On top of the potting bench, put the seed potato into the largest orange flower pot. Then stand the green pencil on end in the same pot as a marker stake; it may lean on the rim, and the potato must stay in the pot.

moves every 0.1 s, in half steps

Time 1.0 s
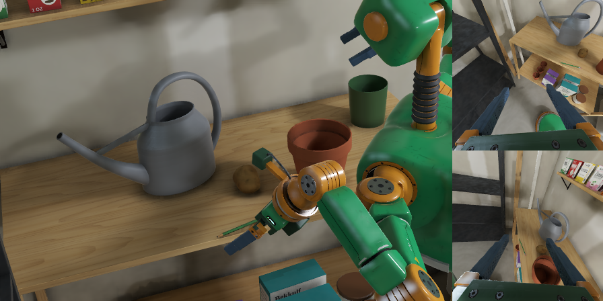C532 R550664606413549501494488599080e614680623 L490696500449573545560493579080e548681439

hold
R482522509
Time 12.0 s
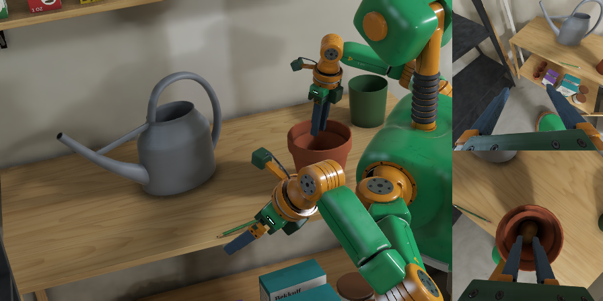C532 R537733646485598512562500579021e593692628 L490696500449573545560493579080e548681439

R472428472502460504500
R457448457500460504500e465476502
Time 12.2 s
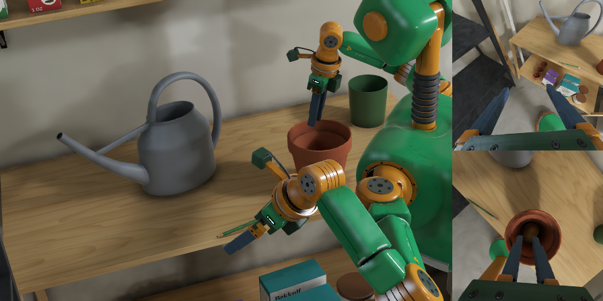C532 R534725644482598510550500587021e590690628 L490696500449573545560493579080e548681439

R447470446500460504500e464476501
R443496442502460504500e462492497
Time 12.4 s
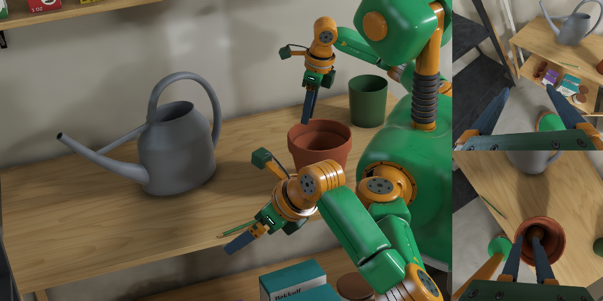C532 R529722638479598508537500593021e586687628 L490696500449573545560493579080e548681439

R443518442502458504500
R446534444501458506500
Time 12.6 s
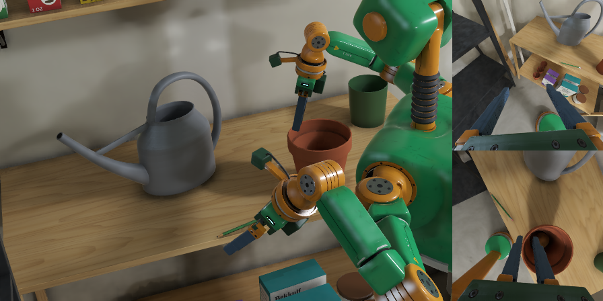C532 R522724633478597506523499597021e581688627 L490696500449573545560493579080e548681439

R450544447501460506500
R457556452501460506500
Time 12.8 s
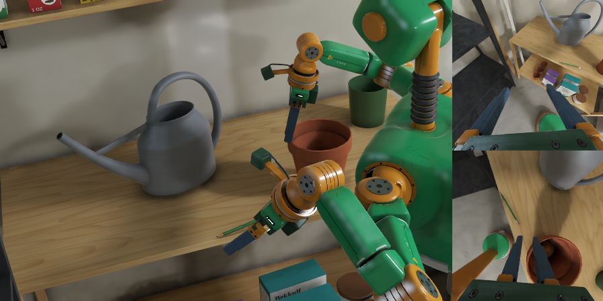C532 R517728627476597503508499600021e578690627 L490696500449573545560493579080e548681439

R463564459501460506500
R469570466501460506500
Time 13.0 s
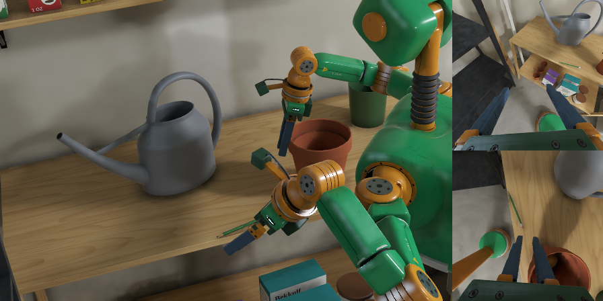C532 R512735623474597500494498600021e576693625 L490696500449573545560493579080e548681439

R475576474501460506500
R480580479501458506500
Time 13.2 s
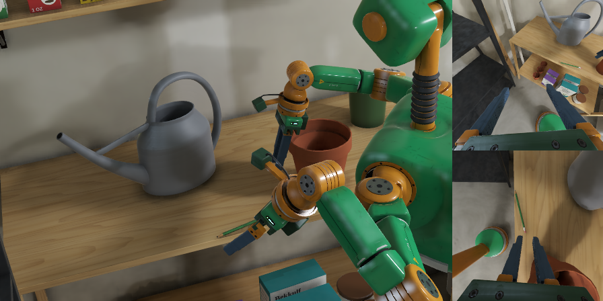C532 R509743620473596497480497598021e575697624 L490696500449573545560493579080e548681439

R485582483501460506500
R487584489502462508500
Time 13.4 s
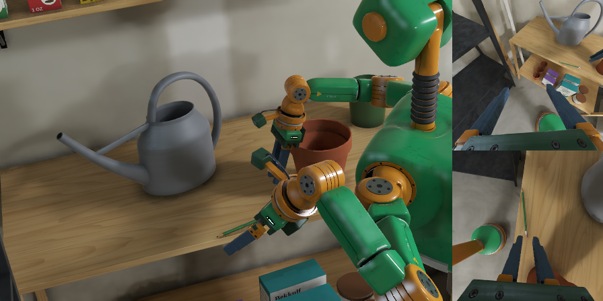C532 R507752618472596493466497594021e575700623 L490696500449573545560493579080e548681439

R492586493503468505500
R495576496502480504500
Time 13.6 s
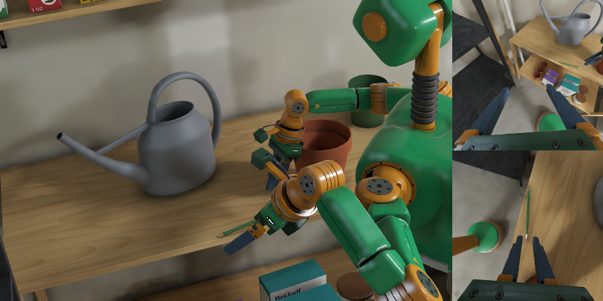C532 R506761618471595490455496589021e574704621 L490696500449573545560493579080e548681439

R498560496
R500536500
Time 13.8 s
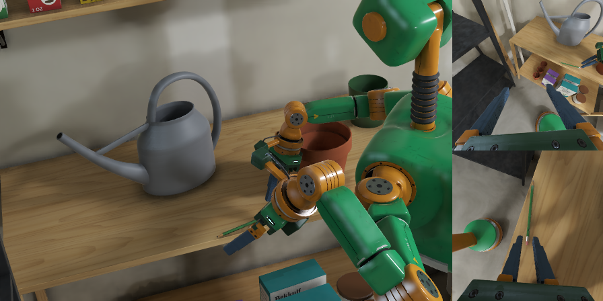C532 R505768617471595489452496587021e573706620 L490696500449573545560493579080e548681439

R500518500
hold
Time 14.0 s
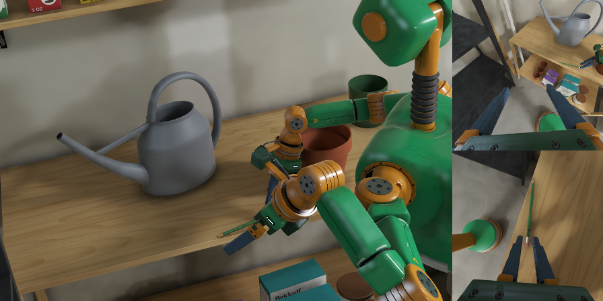C532 R505770617471595489452495587021e573707619 L490696500449573545560493579080e548681439

hold
hold
R503502501
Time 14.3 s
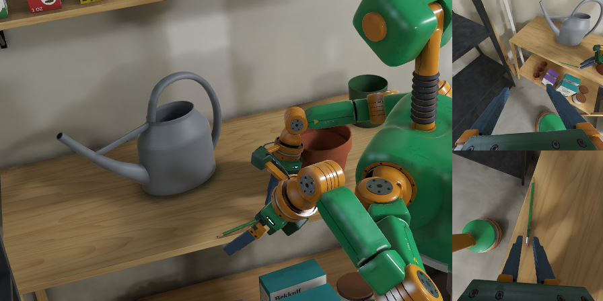C532 R505770617471595490452495587021e573707619 L490696500449573545560493579080e548681439

R503508501
R503510501
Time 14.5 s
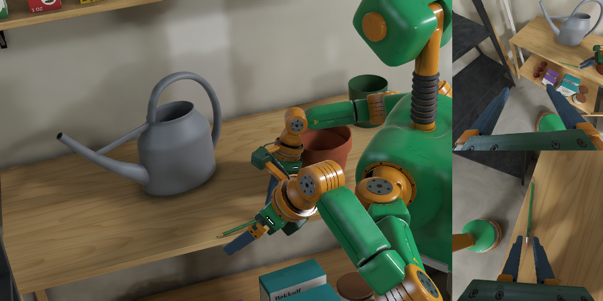C532 R505771618471595489452495587021e573707619 L490696500449573545560493579080e548681439

R503510501
R501510502
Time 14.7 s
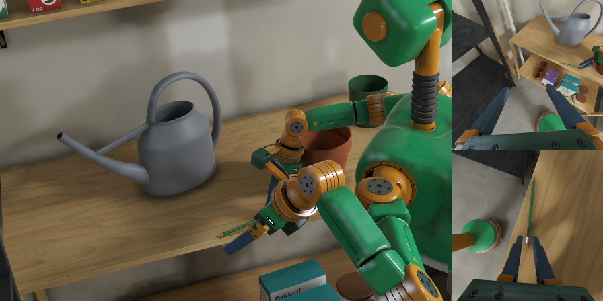C532 R505772618471595489452495587021e573708619 L490696500449573545560493579080e548681439

R501512502
R501510502
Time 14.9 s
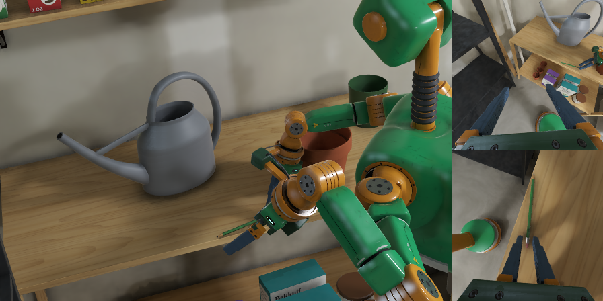C532 R505773618471595489452495587021e573708618 L490696500449573545560493579080e548681439

R503508501
R502508499
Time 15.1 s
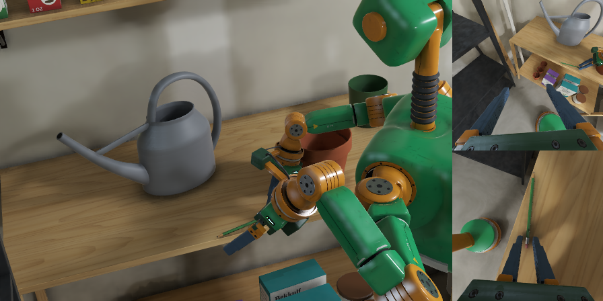C532 R505774618471595489452495587021e573708618 L490696500449573545560493579080e548681439

R502508499
R503506501
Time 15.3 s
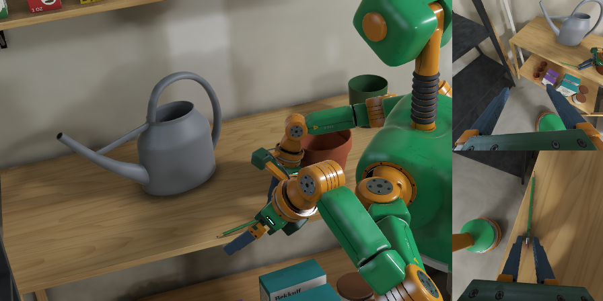C532 R505775618471595489452495587021e572709618 L490696500449573545560493579080e548681439

R502500499
hold
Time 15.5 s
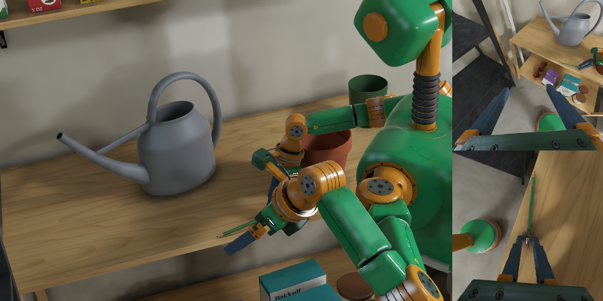C532 R505775618471595489452495587021e572709618 L490696499449573545560493579080e548681439

hold
R503500501
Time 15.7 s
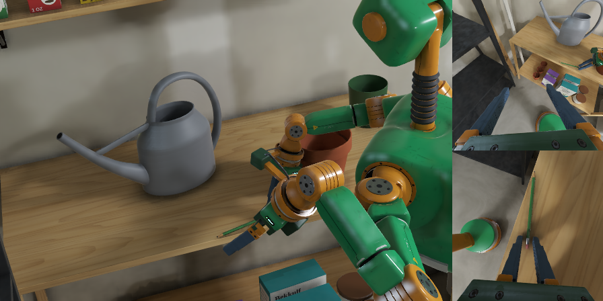C532 R505775618471595489452495587021e572709618 L490696500449573545560493579080e548681439

hold
hold
R503500501500500500479
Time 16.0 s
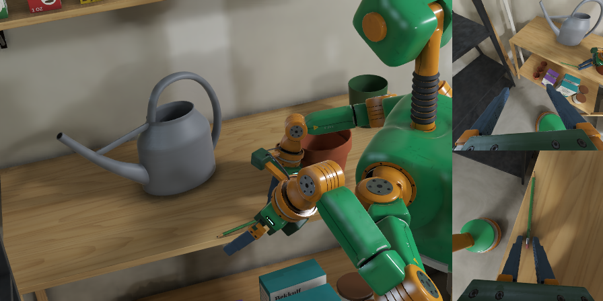C532 R505775618471595489452495587021e572709618 L490696500449573545560493579080e548681439

hold
hold
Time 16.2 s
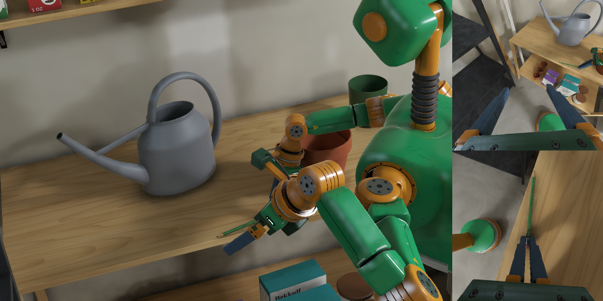C532 R505775618471595489452495587007e572709618 L490696500449573545560493579080e548681439

hold
hold
hold
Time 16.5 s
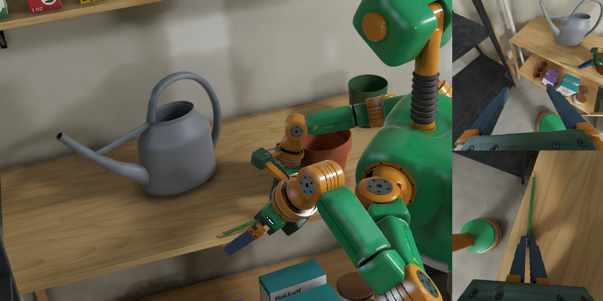C532 R505775618471595489452495587007e573709618 L490696500449573545560493579080e548681439

R503464501504500498500
R503428501506500495500
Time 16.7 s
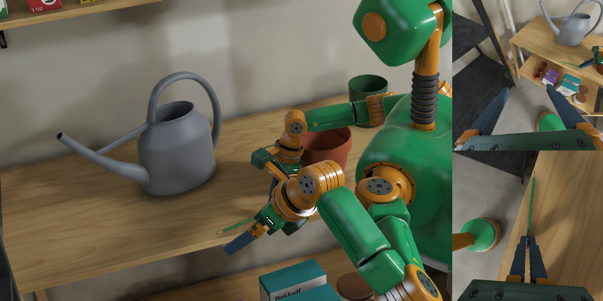C532 R505770618472595491452494587007e573708619 L490696500449573545560493579080e548681439

R506410503512496485500
R507406505518494475500
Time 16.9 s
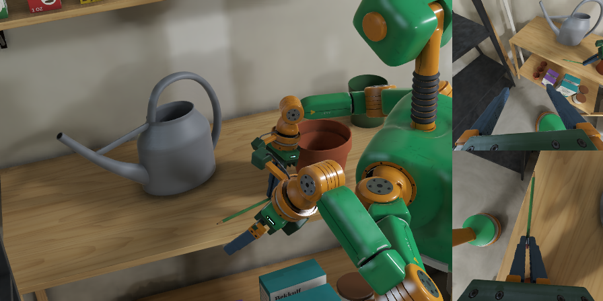C532 R506760619478597496450493586007e571703620 L490696500449573545560493579080e548681439

R507404505523494470500
R508402507525492469500
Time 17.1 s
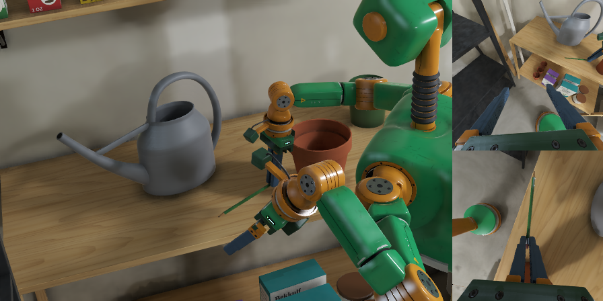C532 R507750619488599503447491584007e566698620 L490696500449573545560493579080e548681439

R508402507526492468500
R510400506526492468500e436424468
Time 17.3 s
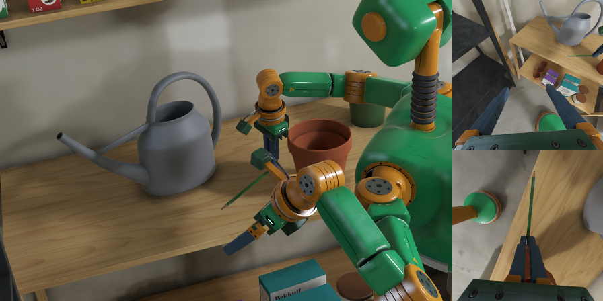C532 R507740619500599512444490582007e559692618 L490696500449573545560493579080e548681439

R512398510526494468500e443414464
R516398514525494469500e452412455
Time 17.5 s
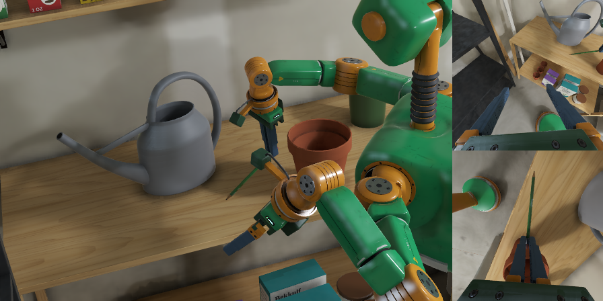C532 R508729620510597521440489580007e553683614 L490696500449573545560493579080e548681439

R521400518525494471500e463420451
R525402523525492471500e472426447
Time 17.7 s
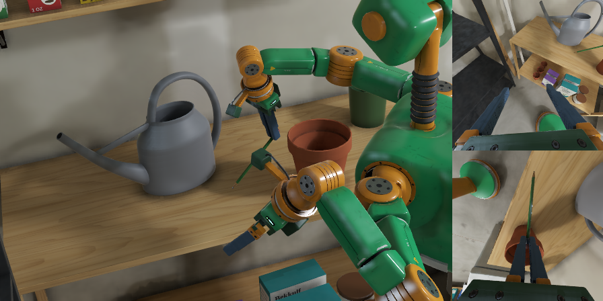C532 R510719622520593530437489577007e549674609 L490696499449573545560493579080e548681439

R536406531527492470500e479424448
R545410540527494470500e492432455
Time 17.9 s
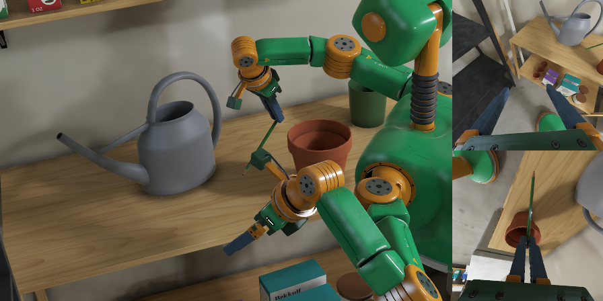C532 R514709625529587539434489574007e547666604 L490696499449573545560493579080e548681439

R556422552525494471500e506446472
R566436558523494470500e516458492
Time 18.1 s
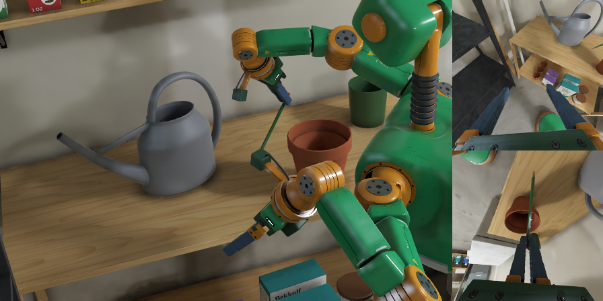C532 R520701631537580547431490571007e548660601 L490696499449573545560493579080e548681439

R574450565525494469500e526466511
R578464568525494469500e533474524
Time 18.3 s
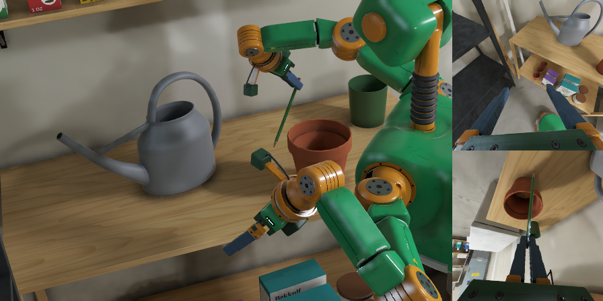C532 R527696638544572555428491569007e551656602 L490696500449573545560493579080e548681439

R582474570525494469500
R581482568524494467500
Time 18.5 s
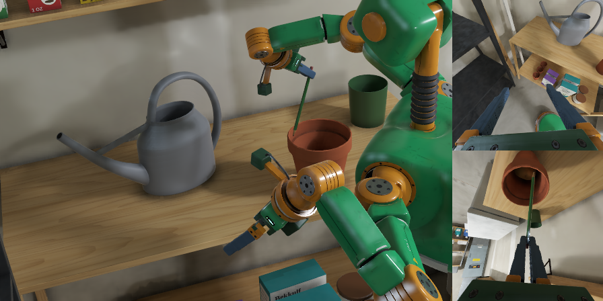C532 R536694645549561561426493567007e556654605 L490696500449573545560493579080e548681439

R579490569524494467500
R575498567523494470500
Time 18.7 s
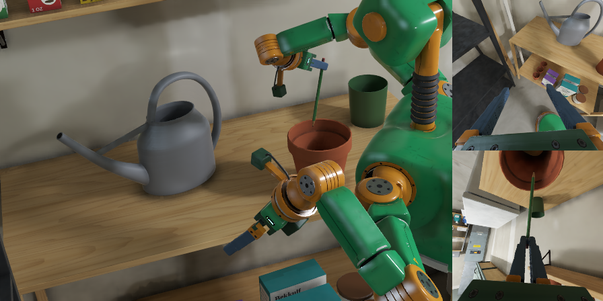C532 R544693652555550567424496565007e560653609 L490696500449573545560493579080e548681439

R562508554515494481500
R547514539507496492500
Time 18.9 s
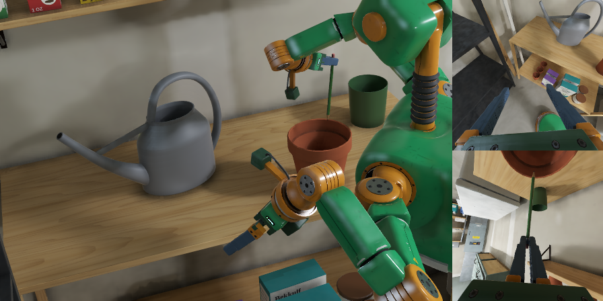C532 R549694657556543570422498563007e564653612 L490696500449573545560493579080e548681439

R528512524
R514506511
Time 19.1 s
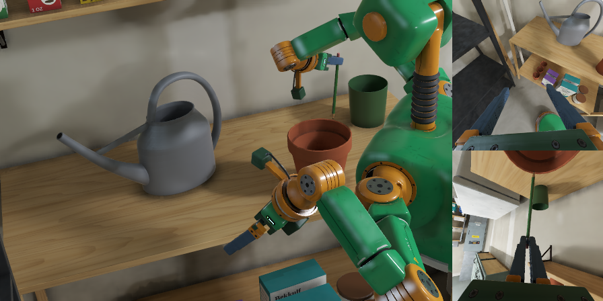C532 R552695660556543571422498563007e566653614 L490696500449573545560493579080e548681439

hold
hold
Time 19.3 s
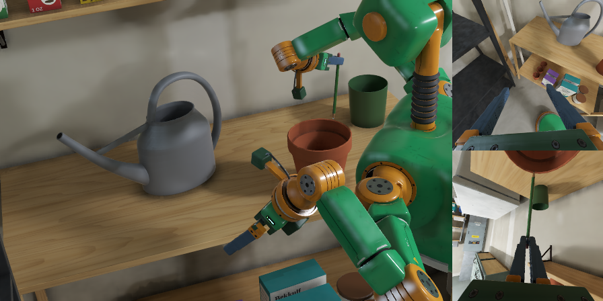C532 R552695660556543571422498563007e567653614 L490696500449573545560493579080e548681439

hold
hold
R503502501
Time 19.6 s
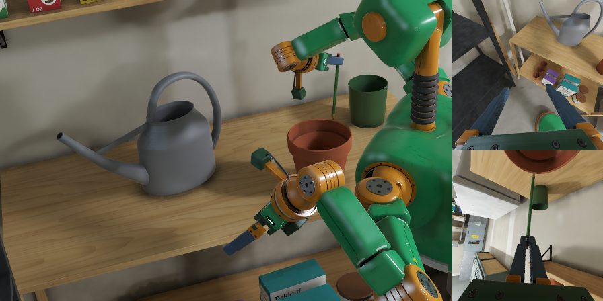C532 R552695660556543571422498563007e567654614 L490696500449573545560493579080e548681439

hold
R502522499
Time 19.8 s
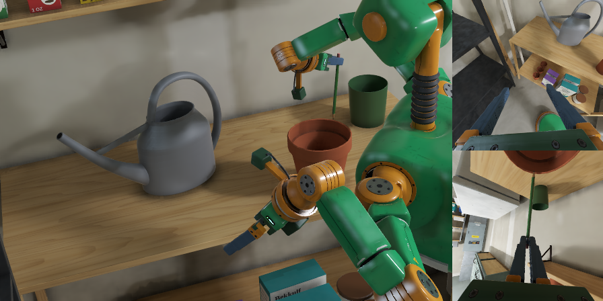C532 R552696660556543571422498563007e567654614 L490696500449573545560493579080e548681439

R500562496
R498590492
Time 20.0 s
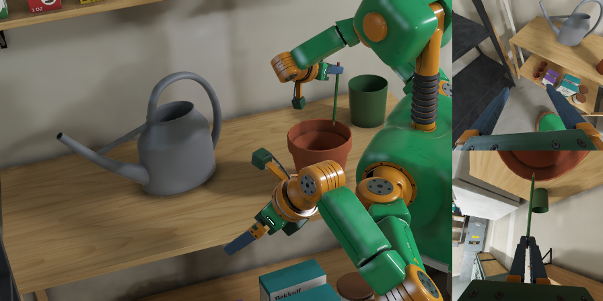C532 R552703659556542571422498563007e565656615 L490696500449573545560493579080e548681439

R498602492
R499600494
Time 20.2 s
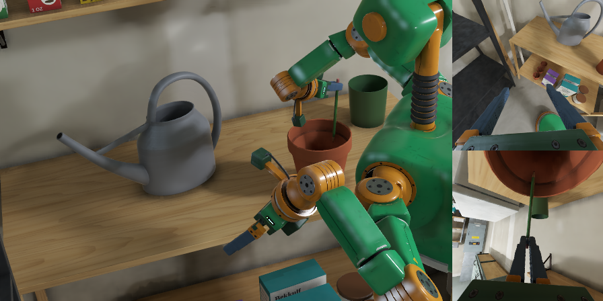C532 R551714659557542571422498563007e562662616 L490696500449573545560493579080e548681439

R497598495
R499588494e479560504
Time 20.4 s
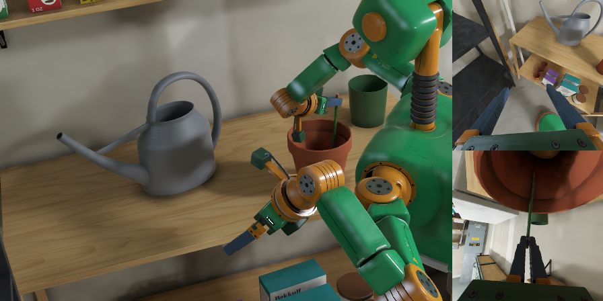C532 R551724658557542571423498563007e559668616 L490696500449573545560493579080e548681439

R499572494e486554503
R500552496e495540503
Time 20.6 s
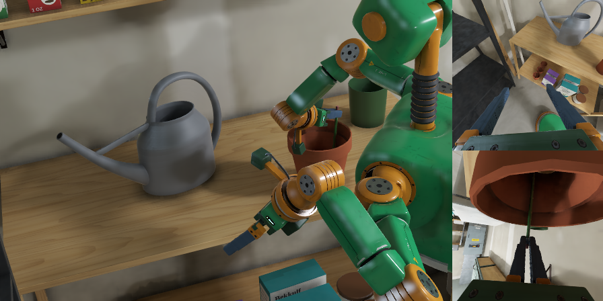C532 R551731658557542571423498563007e557674617 L490696500449573545560493579080e548681439

R499534498e499530503
R502520499
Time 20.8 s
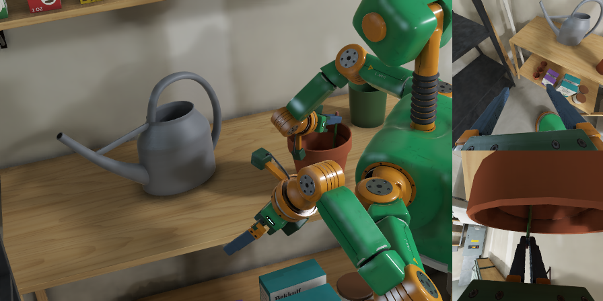C532 R550734657557543571423498563007e557678617 L490696500449573545560493579080e548681439

R502508499
R502504499
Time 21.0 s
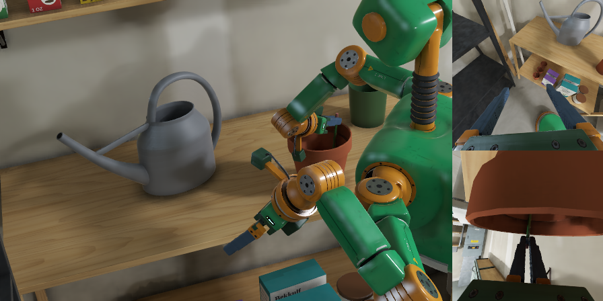C532 R550735657556543571422498563007e557678617 L490696500449573545560493579080e548681439

hold
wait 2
R503502501
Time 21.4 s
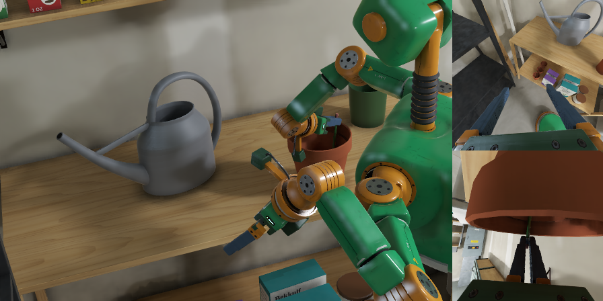C532 R550735657556543571422498563007e557679617 L490696500449573545560493579080e548681439

R505504502499500503500
R504508500
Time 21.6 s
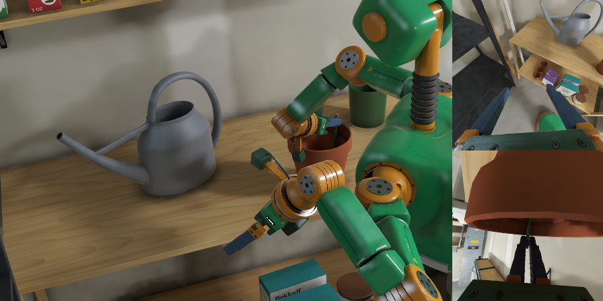C532 R550736658556543571422497563007e557679617 L490696500449573545560493579080e548681439

R503508501
R502508499
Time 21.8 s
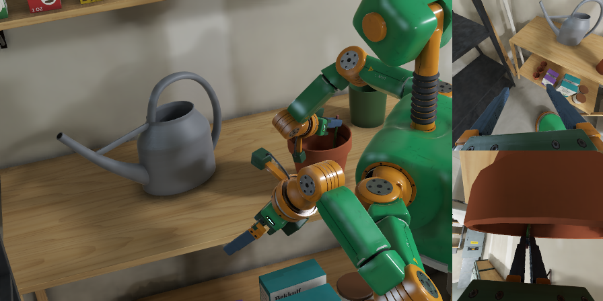C532 R550737658556544570423497563007e557679617 L490696500449573545560493579080e548681439

R502508499
R503500501
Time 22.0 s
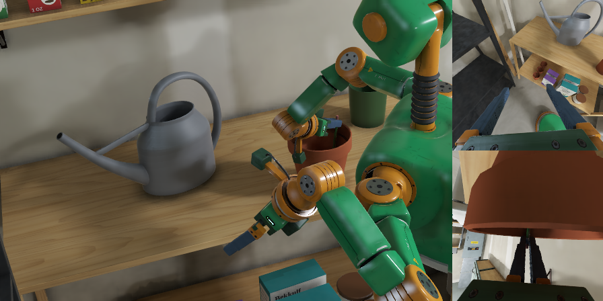C532 R550737657556543571423497563007e557680617 L490696499449573545560493579080e548681439

hold
hold
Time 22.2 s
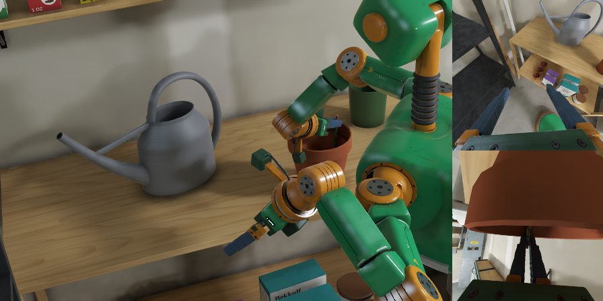C532 R550737658556544571422497563007e557679617 L490696499449573545560493579080e548681439

hold
hold
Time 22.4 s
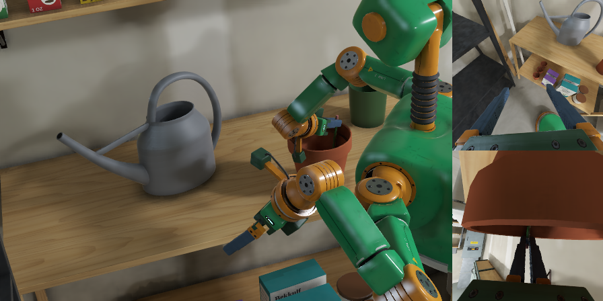C532 R550737658556544570423497563007e557679617 L490696500449573545560493579080e548681439

hold
R502500499500500500510
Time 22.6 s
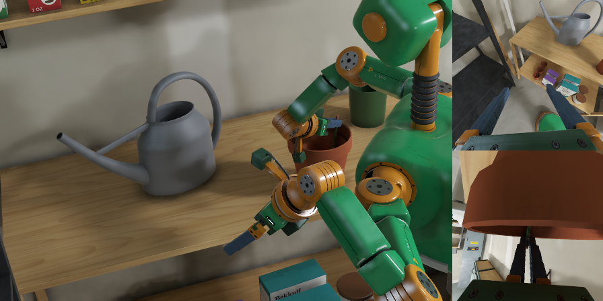C532 R550737658556544571422497563007e557679617 L490696500449573545560493579080e548681439

R502500499
R500498496
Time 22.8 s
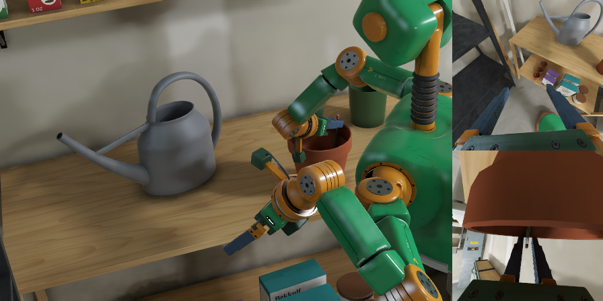C532 R550737658556544571422497563017e557679617 L490696500449573545560493579080e548681439

R491482482
R476464467500500500528
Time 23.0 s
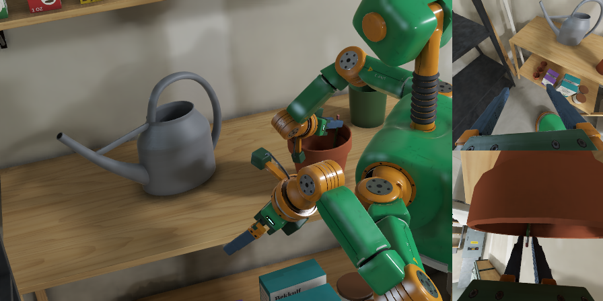C532 R549735656556544571422497563017e556678617 L490696500449573545560493579080e548681439

R468442456
R466422452
